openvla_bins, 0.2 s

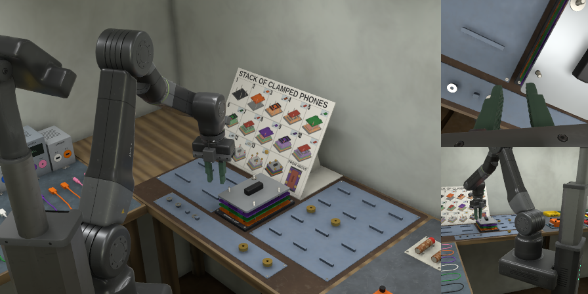R -12 88 1814, 7 87 48, 94 10 -33, 27. Camera 1038, -7 -88 -47

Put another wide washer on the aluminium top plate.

98 139 116 125 105 116 62
